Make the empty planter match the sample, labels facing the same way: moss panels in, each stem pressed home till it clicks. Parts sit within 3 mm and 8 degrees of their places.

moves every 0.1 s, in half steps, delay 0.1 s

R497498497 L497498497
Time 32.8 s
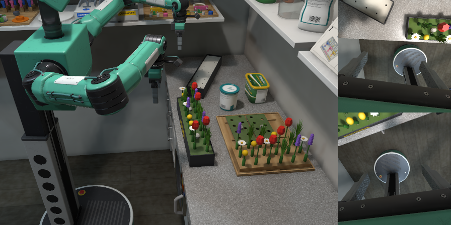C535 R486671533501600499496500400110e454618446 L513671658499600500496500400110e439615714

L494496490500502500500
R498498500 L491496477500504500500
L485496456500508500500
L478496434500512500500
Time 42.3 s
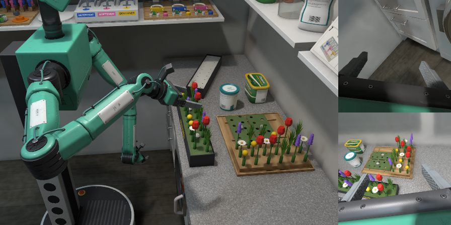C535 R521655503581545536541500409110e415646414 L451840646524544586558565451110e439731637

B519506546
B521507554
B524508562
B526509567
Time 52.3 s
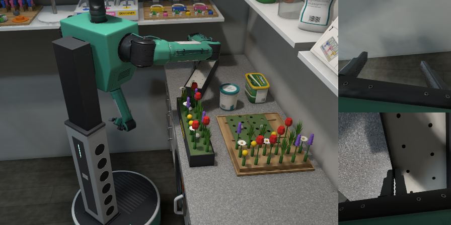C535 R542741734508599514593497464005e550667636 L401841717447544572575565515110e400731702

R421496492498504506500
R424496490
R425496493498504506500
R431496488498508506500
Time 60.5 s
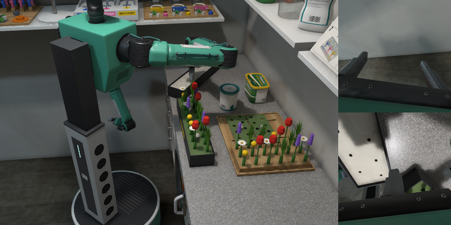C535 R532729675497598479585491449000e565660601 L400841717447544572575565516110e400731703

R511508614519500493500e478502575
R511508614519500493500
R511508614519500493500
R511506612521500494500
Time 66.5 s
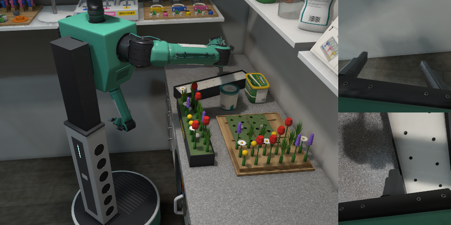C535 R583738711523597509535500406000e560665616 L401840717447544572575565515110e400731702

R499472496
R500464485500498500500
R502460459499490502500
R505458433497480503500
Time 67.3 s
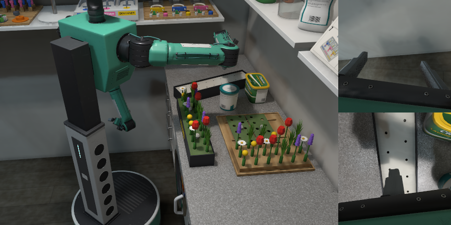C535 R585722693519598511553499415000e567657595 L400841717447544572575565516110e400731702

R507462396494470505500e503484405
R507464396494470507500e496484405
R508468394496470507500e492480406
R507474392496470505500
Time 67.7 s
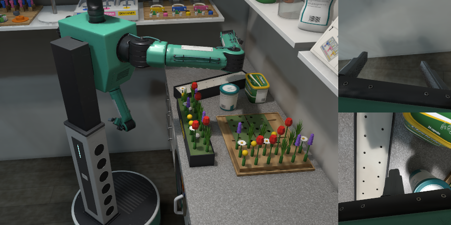C535 R587714670513599511570499429000e567652572 L400841717447544572575565516110e400731702

R505480389494468505500
R504486393494468505500
R504494393494470505500
R505500391494470505540
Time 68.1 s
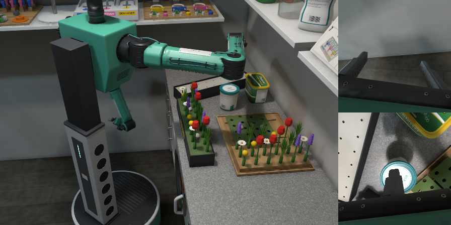C535 R589710646507599511585500448000e563649550 L400840717447544572575565516110e400731703

R505508389493468502540
R503516390493468502540
R502524392493470502521
R502528394493470502500
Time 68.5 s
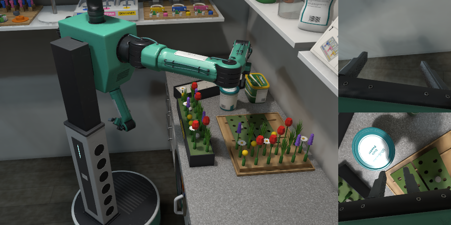C535 R590713622503600508595500470044e554648532 L400841717447544572575565516110e400731703

R501532396494470500500
R501536396494470500500
R500540398493470502500
R500546406493472502500
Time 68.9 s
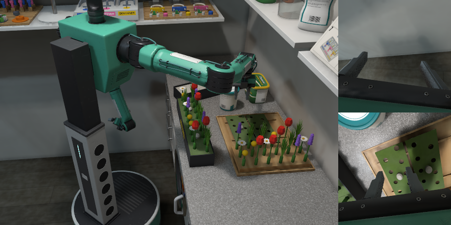C535 R591720599501600503600500493046e545646518 L400841717447544572575565516110e400731703

R499554431496480501500
R497558460498490499500
R499544481
R498526493
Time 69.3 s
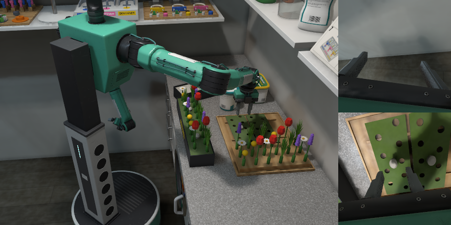C535 R591733583499600500600501508046e541644513 L400841717447544572575565516110e400731703

R496510499
hold
hold
hold
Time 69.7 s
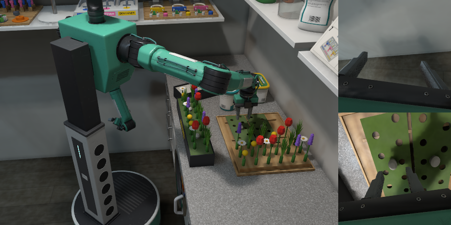C535 R591737582500600500600500508046e541644514 L400841717447544572575565516110e400731703

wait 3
R495498503
hold
hold
R498496499
R498498499
R496508499
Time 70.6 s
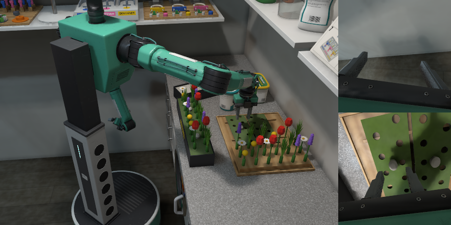C535 R591737583500600500600500508046e541644514 L400841717447544572575565516110e400731703

R495520496501498498500
R493534496
R493544496502500499500
R495540496
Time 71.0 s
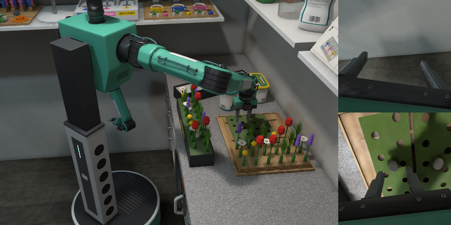C535 R591741582500600500600500509046e542644515 L400841717447544572575565516110e400731703

R495532496501500498500
R496526499501500498500
R496520501
R496510501
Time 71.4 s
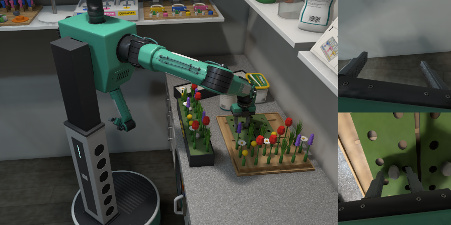C535 R590750582501600501600499509046e544645517 L400841717447544572575565516110e400731703

hold
hold
R498496499500500500460
R498496499500500500460
R498498499500500500460
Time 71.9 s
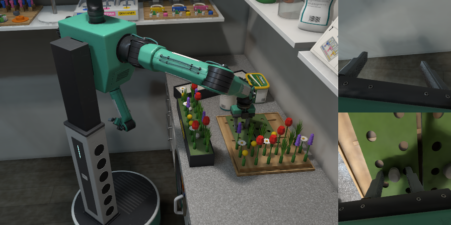C535 R590751582501600501600499509046e544646517 L400841717447544572575565516110e400731703

R498498499501500498475
R498496499
R498484499
R498468501500500500500
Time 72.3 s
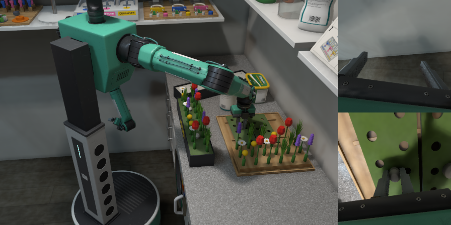C535 R590751582501600501600498509023e544646517 L400841717447544572575565516110e400731703

R496444501
R496422505
R497404512e481496478
R496396520e486502483
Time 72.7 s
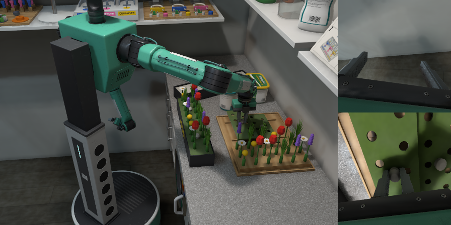C535 R590740582502600501600498509023e541643514 L400841717447544572575565516110e400731703

R497396530e497504497
R498404543500502500500e510506509
R498414558500514500500
R496424570499526502500
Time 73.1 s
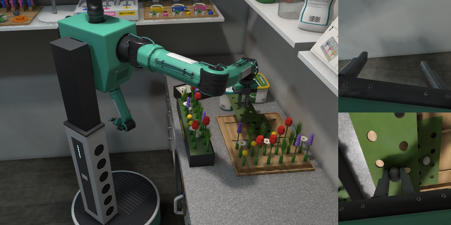C535 R590720587502600502600498509023e539644512 L400841717447544572575565516110e400731702

R494436584499532502500
R493450594500532500500
R492466600500532500500
R491476604500532500500
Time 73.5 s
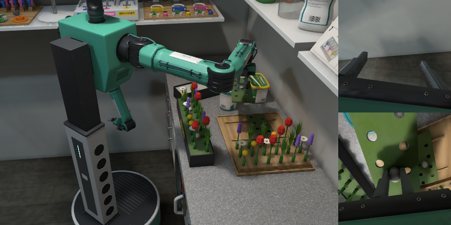C535 R590704607501600501599499486023e549646523 L400841717447544572575565516110e400731702

R484486604500530500500
R478494604501530498500
R468504601501532498500
R461512597500532500500e532506582
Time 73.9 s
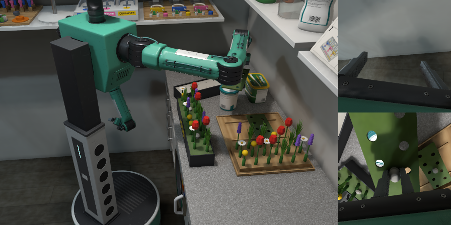C535 R587701630501600500593499462023e559648541 L400841717447544572575565516110e400731702

R454520595500530500500e528504583
R448524591500530500500
R444530586502532501500
R441534581502530501500
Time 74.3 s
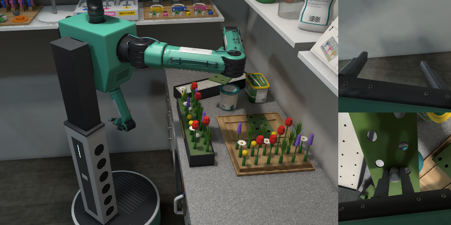C535 R578705651501600500581499441023e565649559 L400841717447544572575565515110e400731703

R438538576500530500500
R436542575500530500500
R435542575502528501500e502522580
R433542574502528501500e498520585
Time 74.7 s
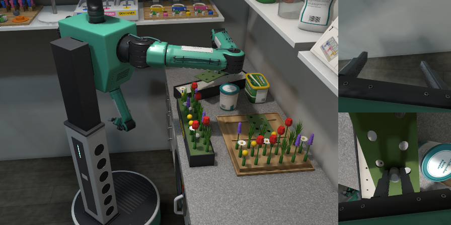C535 R567713667500600500567499426023e568655576 L400841717447544572575565516110e400731703

R432536570500528500500
R426532568500528500500
R418524566502520499500
R414518558501512498500
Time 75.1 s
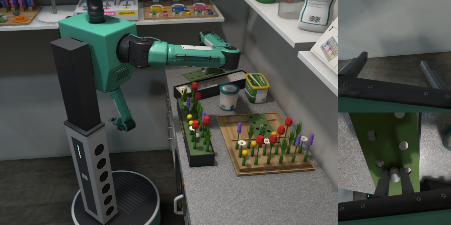C535 R550723685500600500546500411023e566660594 L400841717447544572575565516110e400731703

R422510546
R434504535e484508554
R452502521e490500535
R471498513
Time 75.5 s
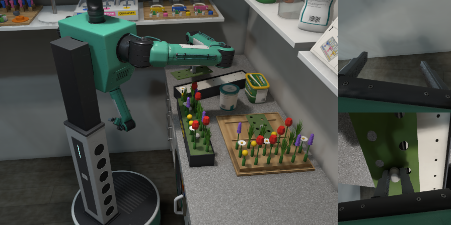C535 R534727696500600500542499409023e563663609 L400841717447544572575565515110e400731702

R486498504
R496498501
hold
hold
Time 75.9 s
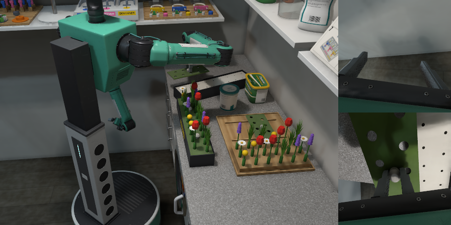C535 R530727698500600500542500409023e562663612 L400841717447544572575565515110e400731702

hold
hold
R499496498
hold
R499498498
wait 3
R504498487
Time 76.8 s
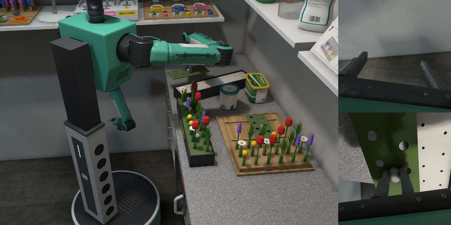C535 R530727698500600500542500409023e562663611 L400841717447544572575565516110e400731702

R510500472497500495500
R520502454494500492500
R531502438491498489500
R536502427489498486500
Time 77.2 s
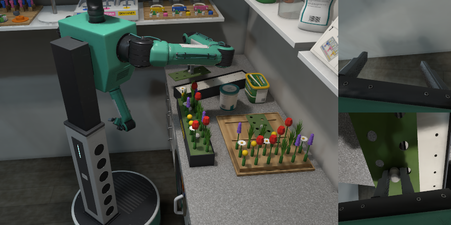C535 R532727694503600498542498409023e563663607 L400841717447544572575565516110e400731702

R536504425487500486500
R530508440489500488500e508490467
R521514458492498491500e504494480
R509520478
